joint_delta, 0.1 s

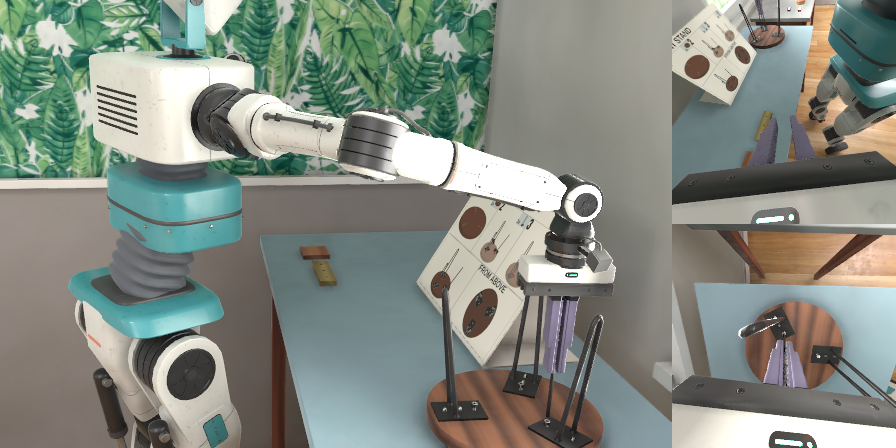R joints 32 94 -50 65 -78 75 97, 299 -713 136, 0 0 -100, -80 60 0, 4. L joints 77 72 -72 106 130 -79 111, 387 204 288, -13 -70 -71, -98 18 0, 24. Torso joints 389. Base. Camera -637 -1308 666, 61 74 -29, 77 -63 3

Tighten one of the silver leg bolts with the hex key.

R498498503497498502223496 B500500500
